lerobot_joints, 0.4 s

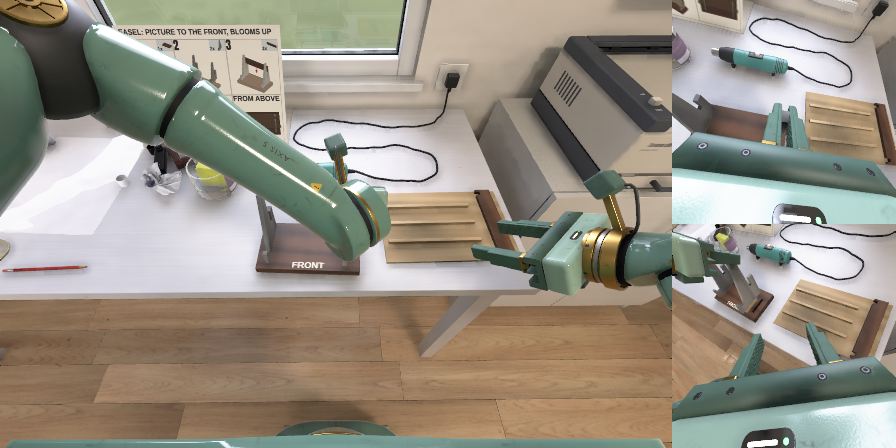R joints 108 90 -126 143 51 -31 -139, 394 -240 202, 58 50 -64, 64 -76 -1, 59. L joints 108 0 -124 108 67 -91 -28, 509 -20 177, 76 -2 -64, -3 -100 0, 8. Torso joints 318. Base. Head 0 54. Camera 148 0 584, 59 0 -81, 0 -100 0
{"right_j1.pos": 107.6, "right_j2.pos": 90.4, "right_j3.pos": -126.2, "right_j4.pos": 142.5, "right_j5.pos": 51.4, "right_j6.pos": -31.5, "right_j7.pos": -139.3, "right_grip.pos": 54, "left_j1.pos": 108.4, "left_j2.pos": 0.2, "left_j3.pos": -124.1, "left_j4.pos": 107.8, "left_j5.pos": 67.2, "left_j6.pos": -91.1, "left_j7.pos": -28.1, "left_grip.pos": 7, "t1.pos": 317.6, "forward.pos": 0.0, "left.pos": 0.0, "turn_left.pos": 0.0, "pan.pos": -0.1, "tilt.pos": 54.1}

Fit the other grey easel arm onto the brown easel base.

{"right_j1.pos": 107.6, "right_j2.pos": 90.3, "right_j3.pos": -126.2, "right_j4.pos": 142.5, "right_j5.pos": 51.3, "right_j6.pos": -31.7, "right_j7.pos": -139.1, "right_grip.pos": 54, "left_j1.pos": 107.8, "left_j2.pos": -0.4, "left_j3.pos": -124.2, "left_j4.pos": 106.6, "left_j5.pos": 66.7, "left_j6.pos": -90.9, "left_j7.pos": -28.3, "left_grip.pos": 0, "t1.pos": 317.6, "forward.pos": 0.0, "left.pos": -0.3, "turn_left.pos": 0.0, "pan.pos": -0.2, "tilt.pos": 54.0}
